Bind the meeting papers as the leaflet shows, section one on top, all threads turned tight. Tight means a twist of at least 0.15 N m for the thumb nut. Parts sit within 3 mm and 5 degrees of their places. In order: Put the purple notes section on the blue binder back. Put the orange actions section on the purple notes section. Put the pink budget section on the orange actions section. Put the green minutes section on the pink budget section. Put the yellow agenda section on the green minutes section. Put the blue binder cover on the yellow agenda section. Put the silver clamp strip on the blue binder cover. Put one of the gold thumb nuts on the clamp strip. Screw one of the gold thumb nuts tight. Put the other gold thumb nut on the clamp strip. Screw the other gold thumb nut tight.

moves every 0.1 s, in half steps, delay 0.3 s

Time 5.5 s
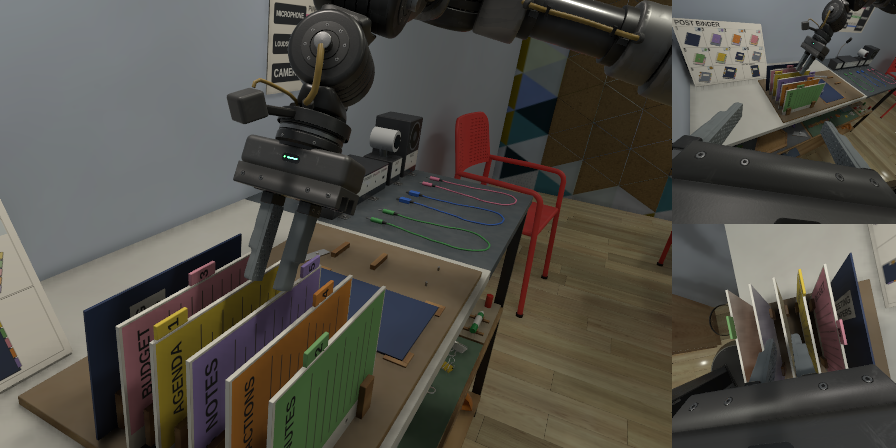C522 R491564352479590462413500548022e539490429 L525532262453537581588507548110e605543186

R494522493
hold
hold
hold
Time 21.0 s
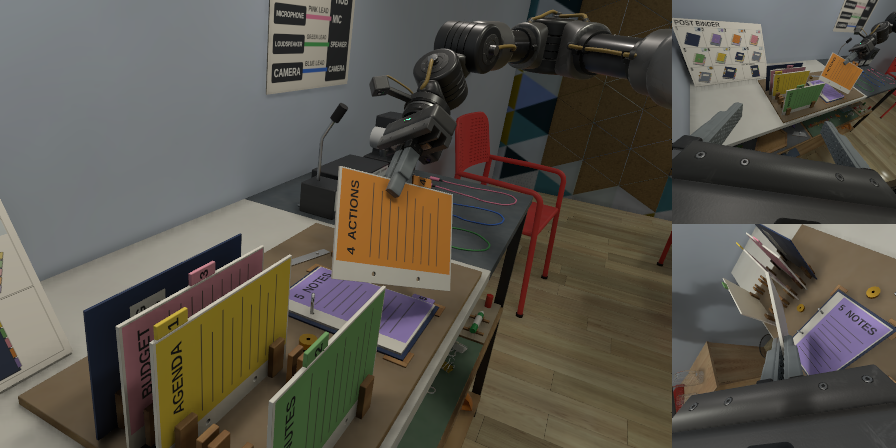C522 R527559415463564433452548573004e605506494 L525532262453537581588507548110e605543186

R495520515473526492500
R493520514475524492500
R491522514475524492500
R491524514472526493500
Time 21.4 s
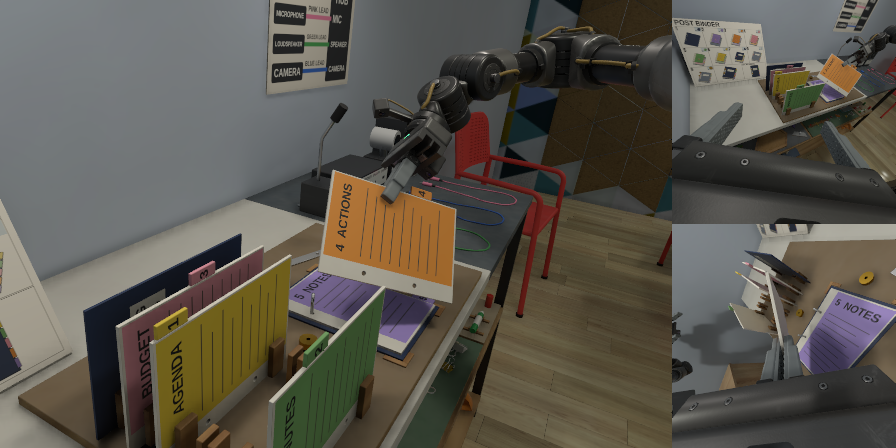C522 R526563419453553429468564570004e613511495 L525532262453537581588507548110e605543186

R492524512472526493500
R494524513472526493500
R494526513475526492500
R493526514475526492500e504512500
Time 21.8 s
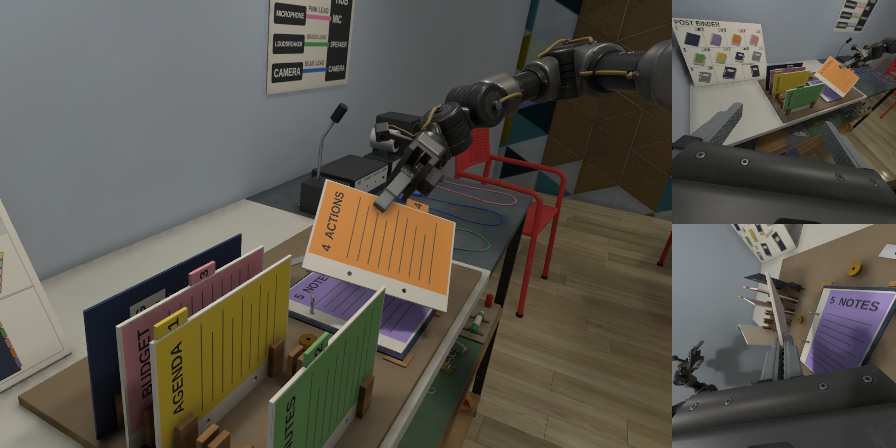C522 R524568421443542430484578560004e618516496 L525532262453537581588507548110e605543186

R491528514473526492500
R492530512472524493500
R493538510474524494500
R494542508474524494500
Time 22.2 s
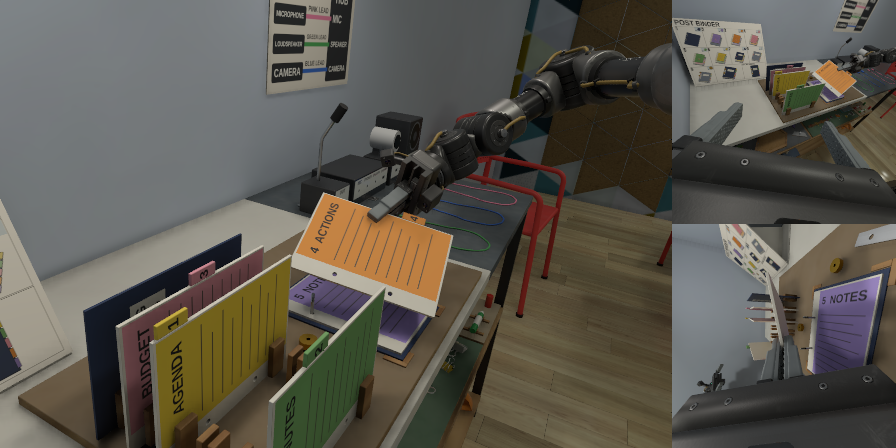C522 R523573424432533434498589546004e620520496 L525532262453537581588507548110e605543186

R497542505478520494500
R498536504485516495500
R499524502
R500510500496504498500
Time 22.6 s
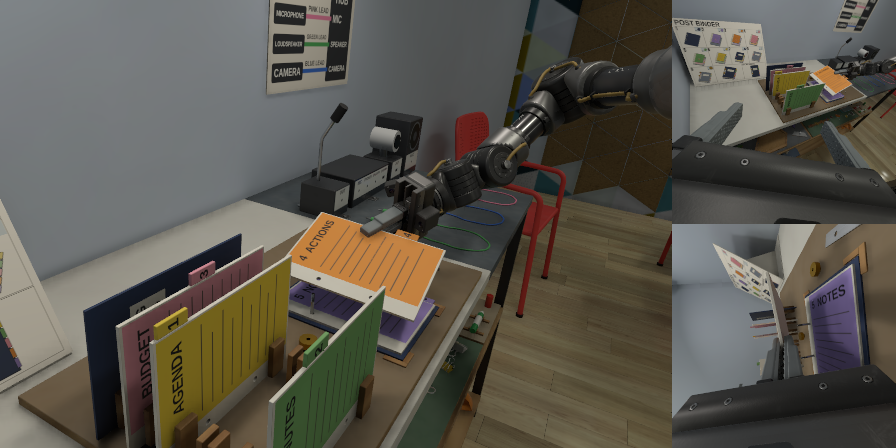C522 R521581426423525441509596528004e618526495 L525532262453537581588507548110e605543186

hold
hold
hold
R500502500499500502500
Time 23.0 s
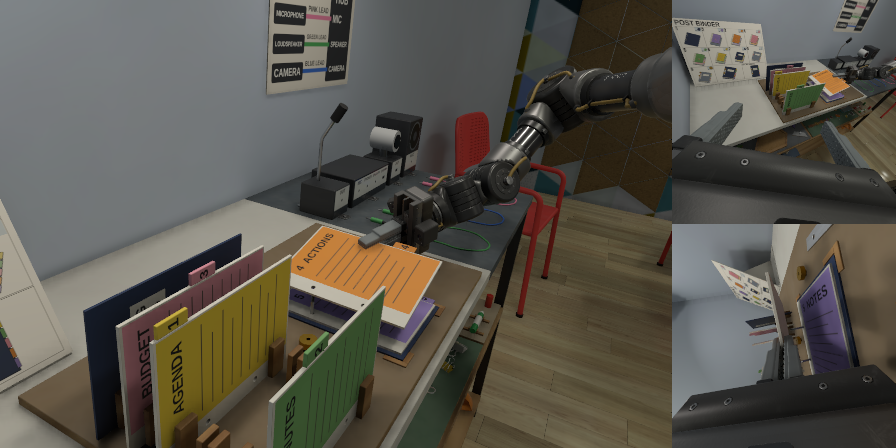C522 R521585427420523445513597522004e617530494 L525532262453537581588507548110e605543186

R500506500
R502510501
R502512501
R500512500499498502500
R500512500
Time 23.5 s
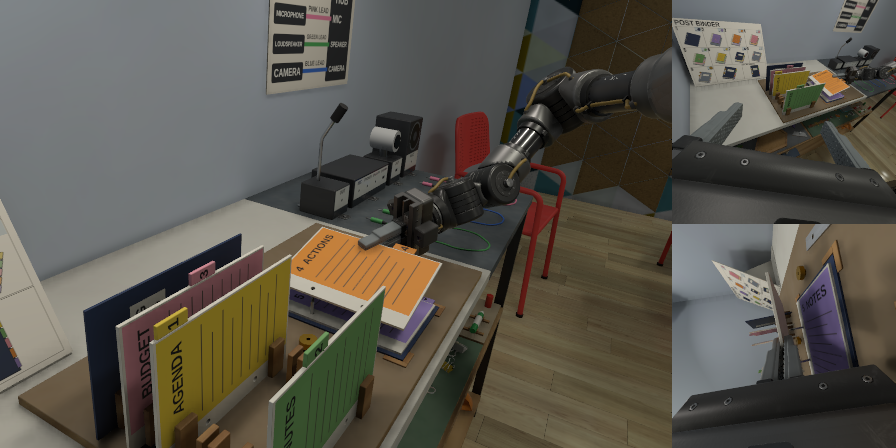C522 R521586427420523445512597522004e616530493 L525532262453537581588507548110e605543186

R500510500
R500512500
R500512500
R500512500
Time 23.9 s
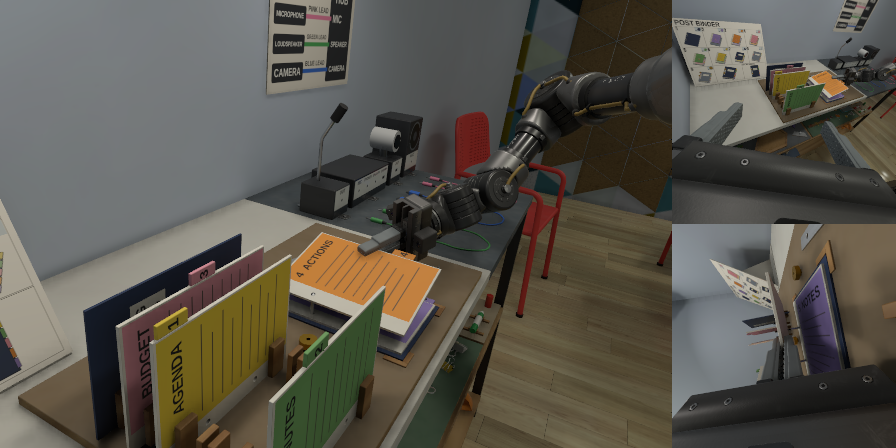C522 R521589427420522444511597522004e616532493 L525532262453537581588507548110e605543186

R500510500
R500510500
R500510500
R500512500
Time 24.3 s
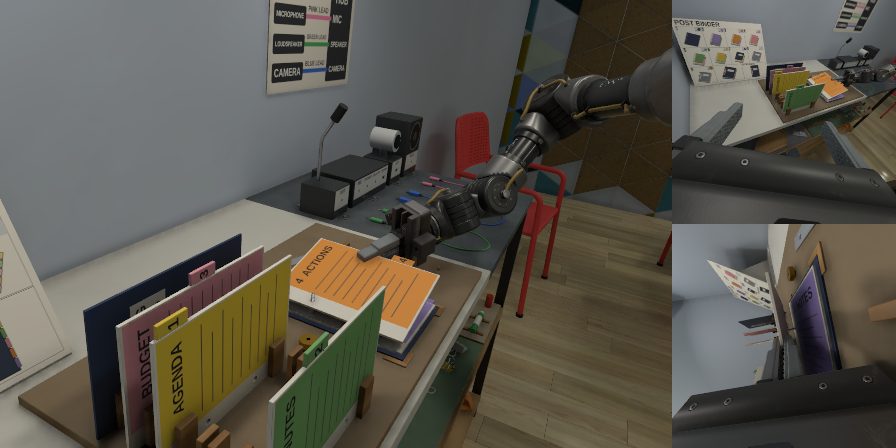C522 R521591427420522444511597522004e615533492 L525532262453537581588507548110e605543186

R500512500
R500510500
R500506500
hold
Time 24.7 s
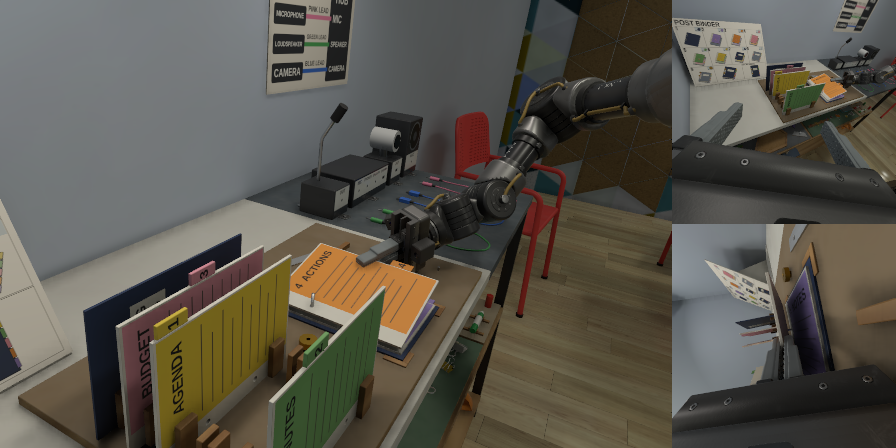C522 R521594427420522444511597522004e614535492 L525532262453537581588507548110e605543186

hold
hold
R500500500500500500534
hold
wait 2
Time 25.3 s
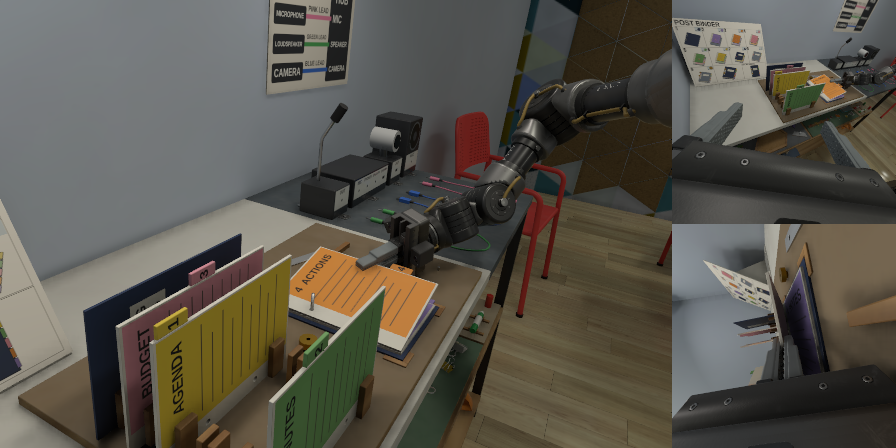C522 R521595427420522444511597522004e614536492 L525532262453537581588507548110e605543186

hold
hold
R506498510
R516496527
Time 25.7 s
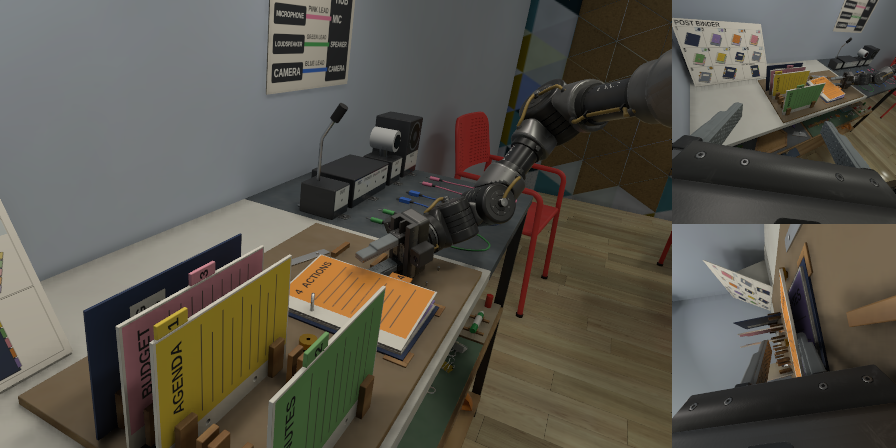C522 R521595427420522444512597522038e614536492 L525532262453537581588507548110e605543186

R524494542
R528492549
R524480538506494501484
R514460518516486503500
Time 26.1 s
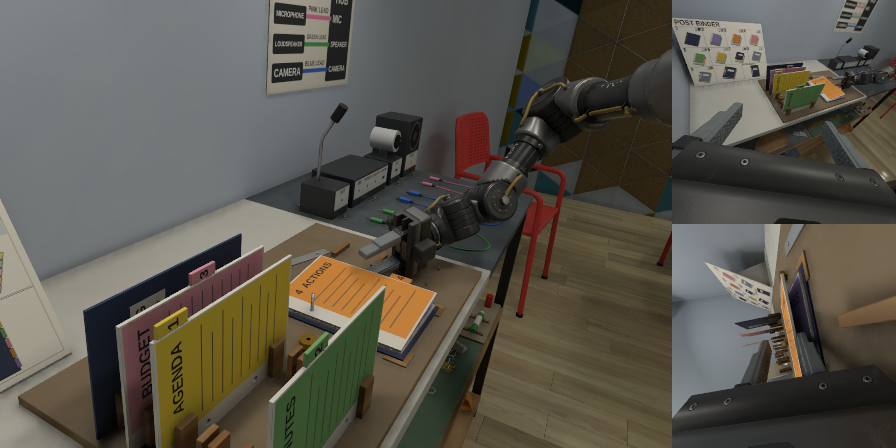C522 R523594430420522444512597522038e615535492 L525532262453537581588507548110e605543186

R504444497522480506500
R499436488525476508500
R496434485527476508500
R493434481527474508500
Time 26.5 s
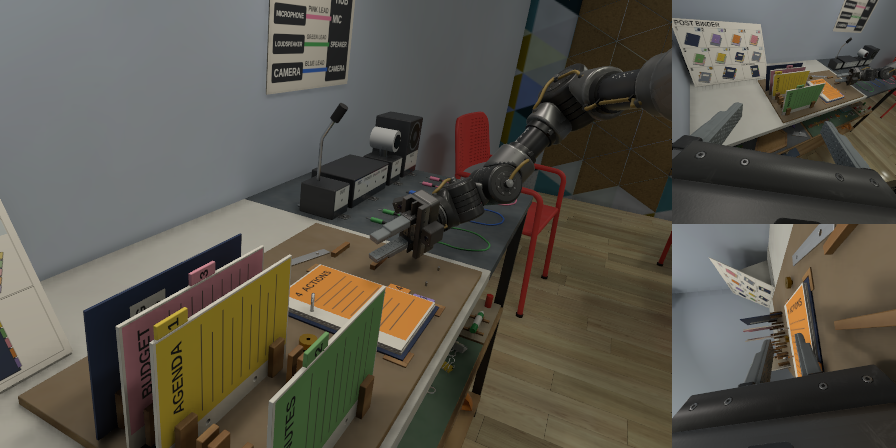C522 R527589437423525441508595529024e622528495 L525532262453537581588507548110e605543186

R489440477525474508500
R481446471525474508500
R473452463527474508500e458476500
R467458458527474508500
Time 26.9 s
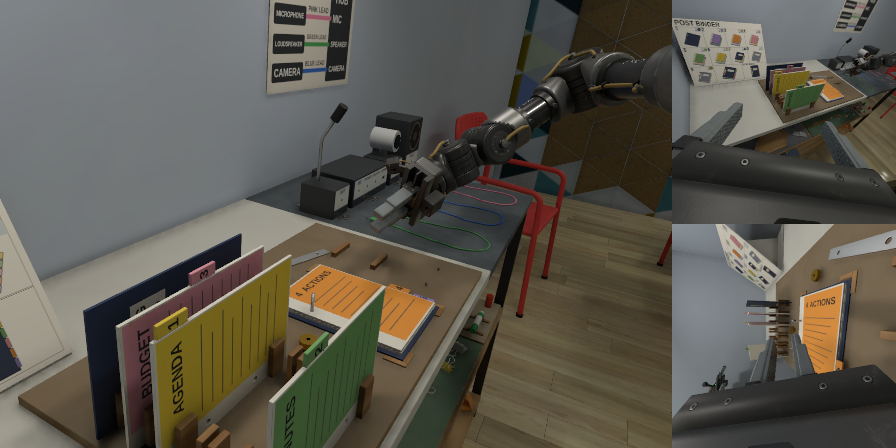C522 R526575433433532433496588547022e625520496 L525532262453537581588507548110e605543186

R461464453528476507500
R455472445528476507500
R450474443527474508500
R448476442525476508500
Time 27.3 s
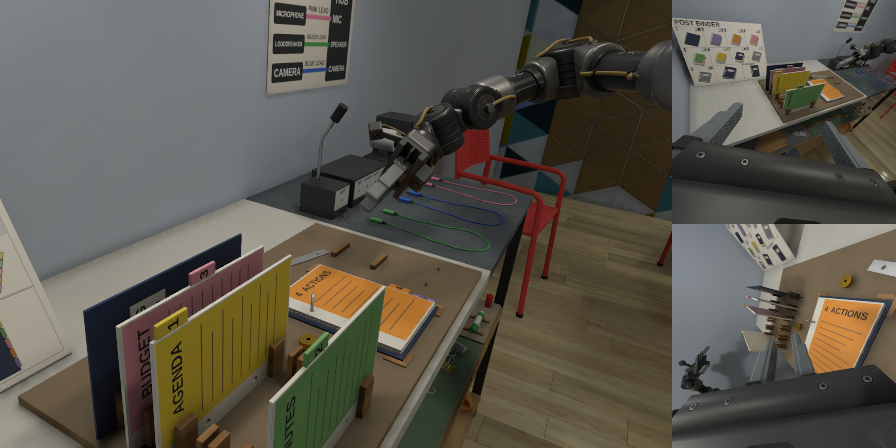C522 R520566425443542429481577561022e618515496 L525532262453537581588507548110e605544186

R449474440525476508500
R449474440527474508500
R448476442527474508500
R448476442527476508500e407448449
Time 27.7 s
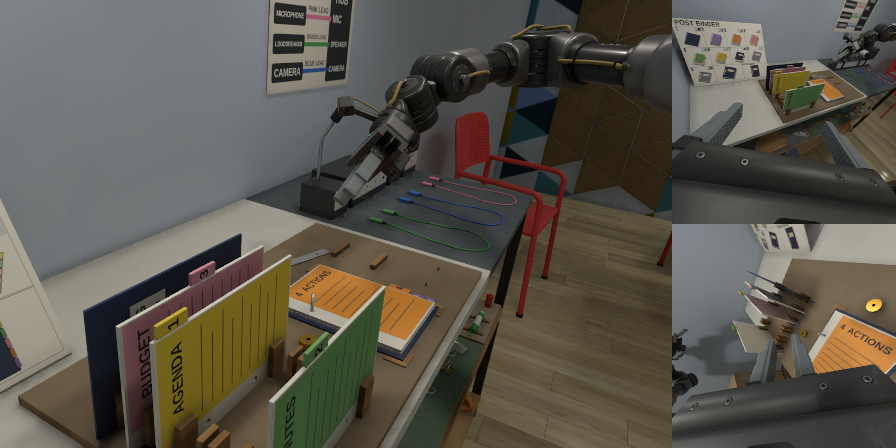C522 R510560413453552429465563569022e600512492 L525532262453537581588507548110e605543186

R450478443527476508500e410448442
R452482442527476508500e414452435
R453490440528476507500
R454496438527476508500
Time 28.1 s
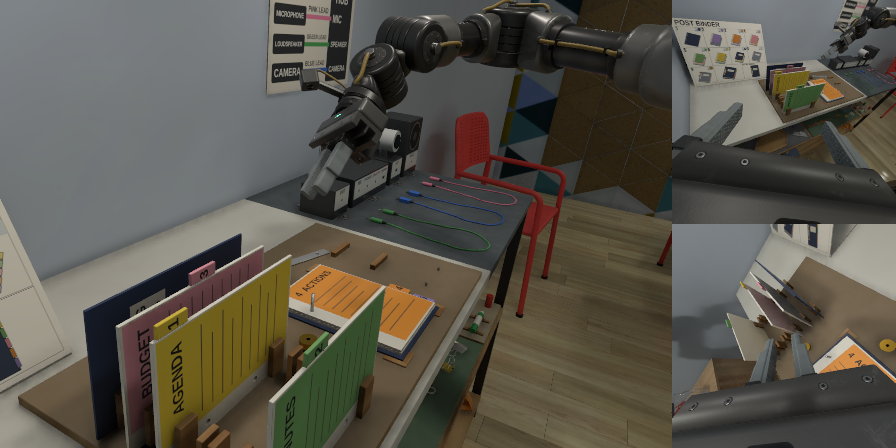C522 R499555401463563432449547572022e580504483 L525532262453537581588507548110e605543186

R457502437527476508500
R459508436527476508500
R462512435527476508500
R462518435527476508500
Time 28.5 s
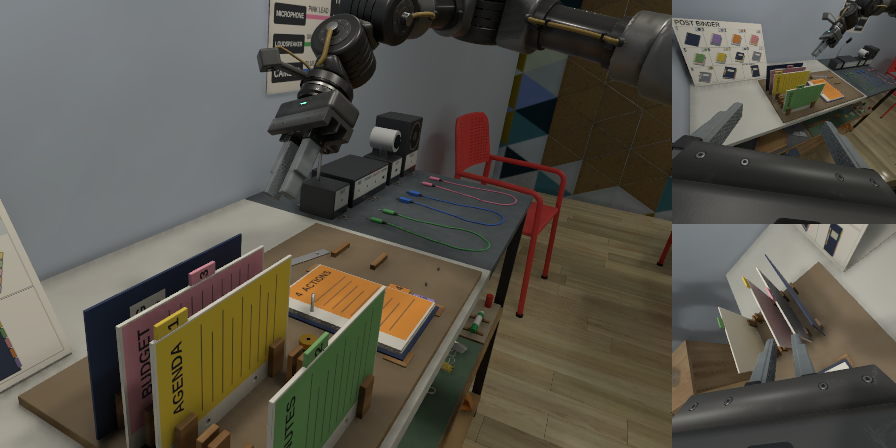C522 R489554388470574439434530569022e563494469 L525532262453537581588507548110e605543186

R461522433527476508500
R461526433527476508500
R462538435523478508500
R466560442517484506500
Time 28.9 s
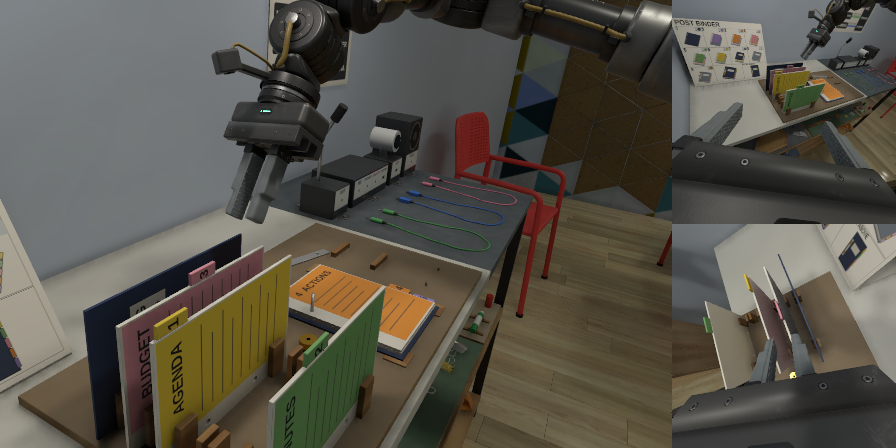C522 R481557375476583450421513560022e549488450 L525532262453537581588507548110e605543186

R475570455511492505500
R484562473
R493540488
R497518496
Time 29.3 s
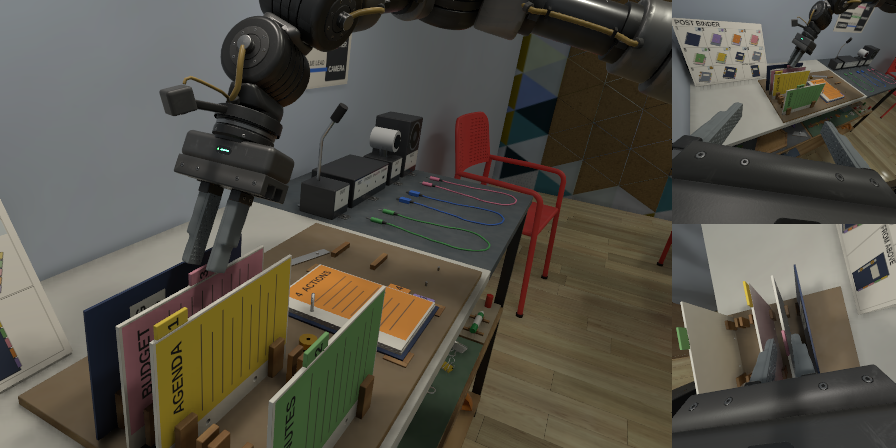C522 R473567361478589460413501549022e539488427 L525532262453537581588507548110e605543186

R500504500500500500500
hold
hold
R500500500500500500478
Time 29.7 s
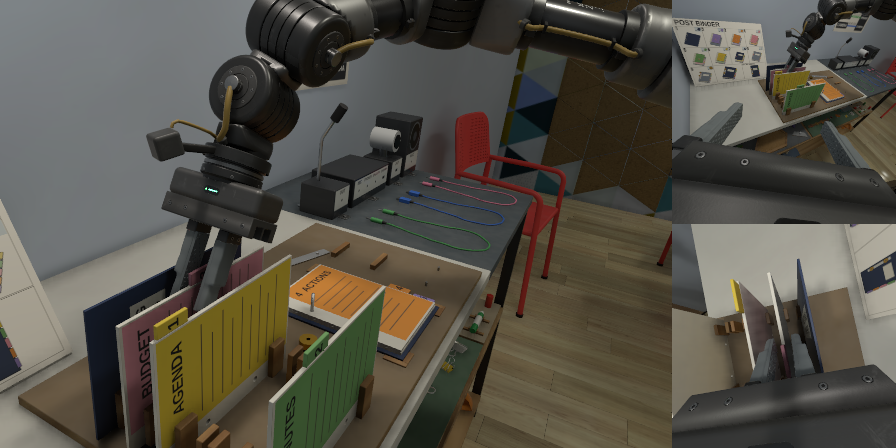C522 R472574359478589460413500549022e537494422 L525532262453537581588507548110e605543186

hold
hold
hold
hold
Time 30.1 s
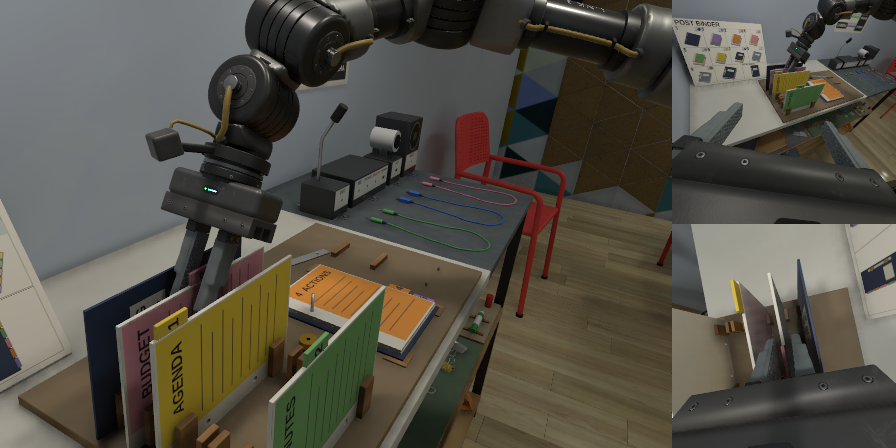C522 R472574359478589461412500548022e537494421 L525532262453537581588507548110e605543186

hold
R502496501
R503476504
R507450512
R519432531
R532430555
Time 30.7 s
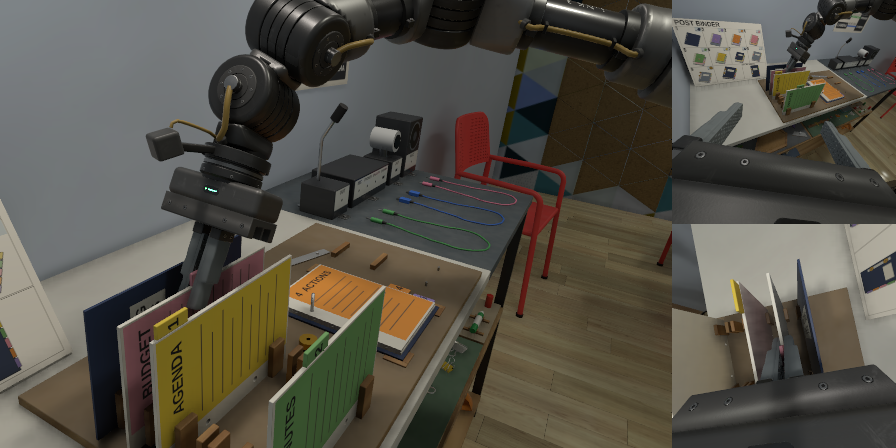C522 R472574359478589461412499548004e537494422 L525532262453537581588507548110e605543186

R545450579e539456581
R551470593e547468593
R553484598e550480595
R556488597e556484593
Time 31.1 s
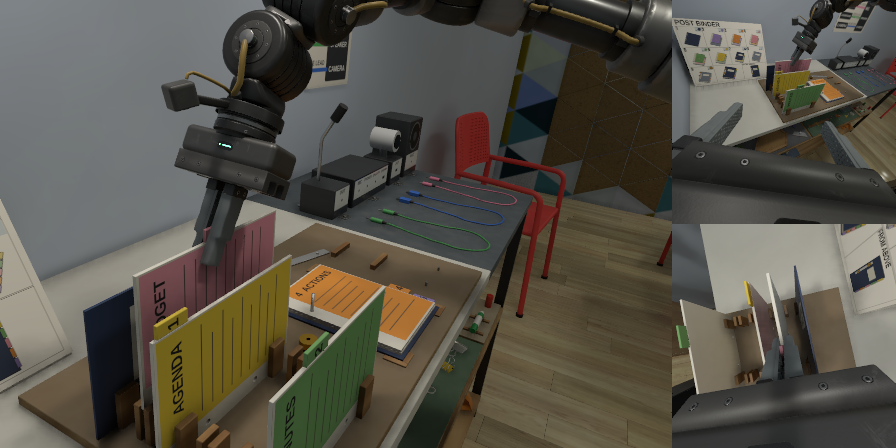C522 R475562365477589461413499548004e540486429 L525532262453536581588506548110e605543186

R557490595498502499500
R557490595496504498500
R556492591489510495500
R559494586481516493500
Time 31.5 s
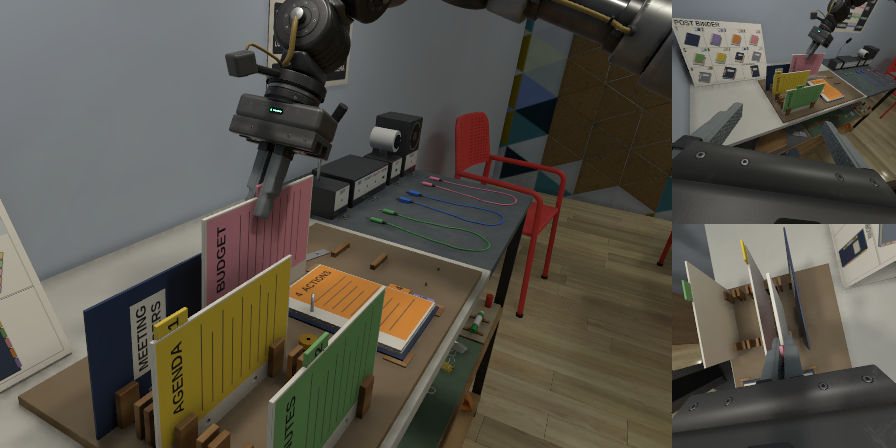C522 R486557384477589460413499548004e551480449 L525532262454537581588507548110e605543186

R553498570475522492500
R547498555475524492500
R541500544473524492500
R537500538473524492500
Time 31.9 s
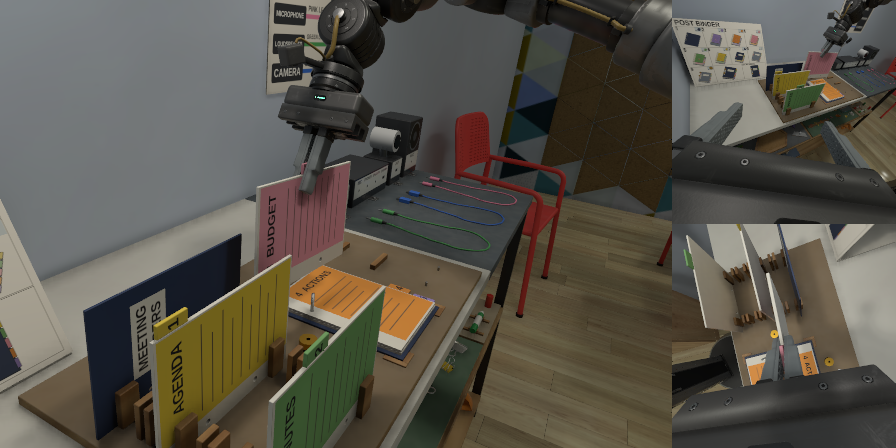C522 R498555403476586455416505555004e566482468 L525532262454537581588507548110e605543186

R534502536473526492500
R530504534473526492500
R527508528472524493500
R525510523474524494500
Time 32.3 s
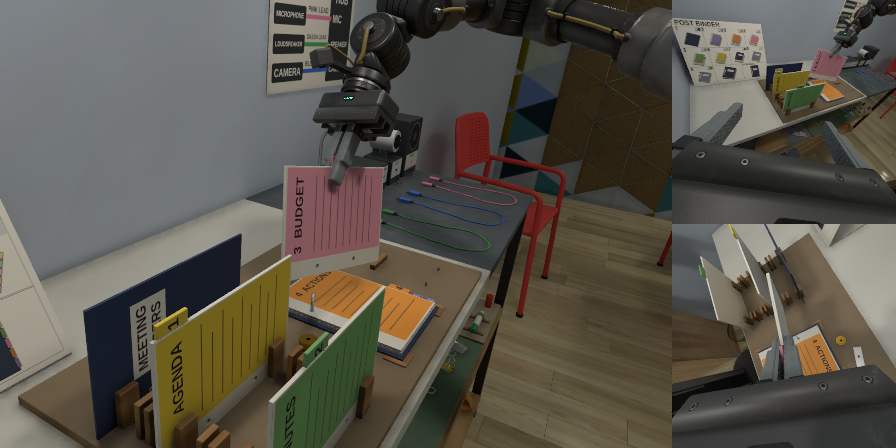C522 R507555413472578444428521566004e581491482 L525532262453537581588507548110e605543186

R522512519475526492500
R519514516473526492500
R516516512472524493500e545528512
R515518511472524493500
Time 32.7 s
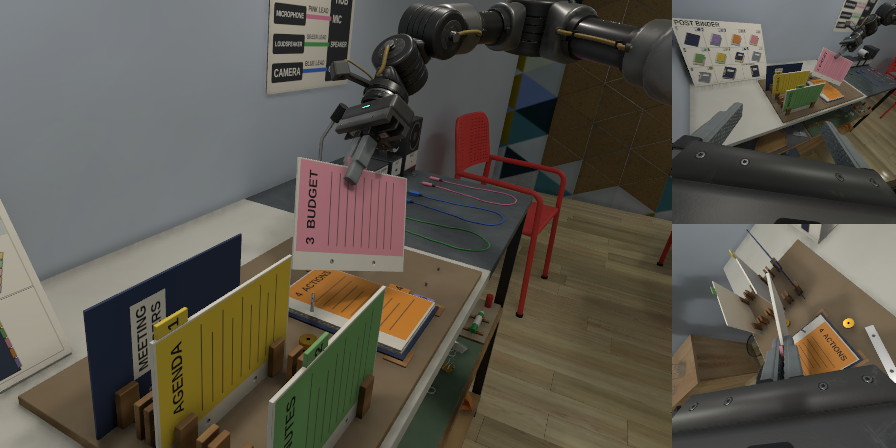C522 R512557419465568436442538572004e594499490 L525532262453537581588507548110e605543186

R511518510472524493500
R512520508473526492500
R510520507475526492500
R508522506474524494500
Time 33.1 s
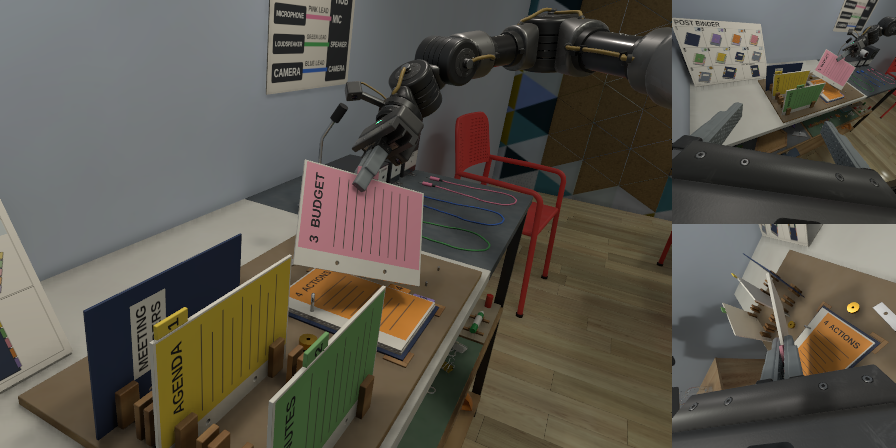C522 R516560422456557431458555572004e604505494 L525532262453537581588507548110e605544186

R509524504472524493500
R509524504473526492500
R506524505475526492500
R506526505472524493500
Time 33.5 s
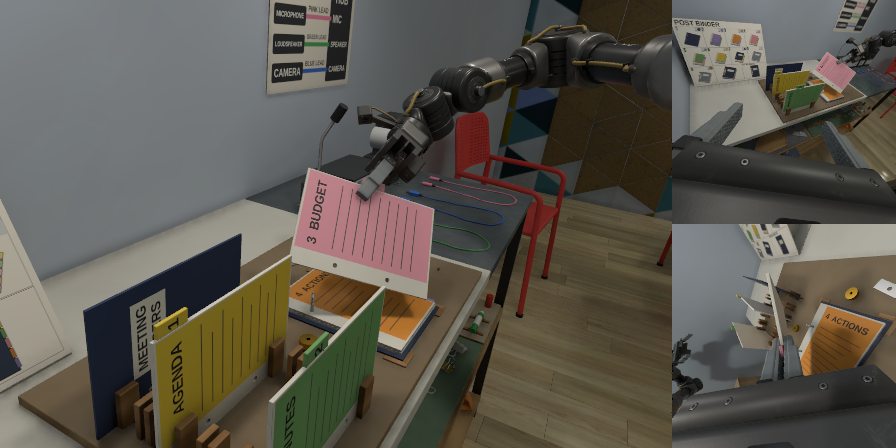C522 R518564424446547430474570566004e611511495 L525532262453537581588507548110e605544186

R508526506472524493500
R508528506472526493500
R507530503473526492500
R505532503473524492500
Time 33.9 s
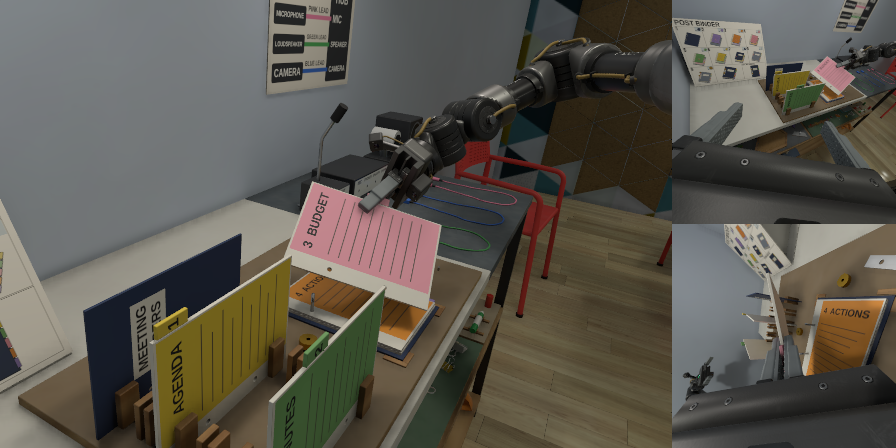C522 R519570425436536432490583554004e616517496 L525532262453537581588507548110e605544186

R505538504474524494500
R502544505476524495500
R502542505480520495500
R501536503485514495500
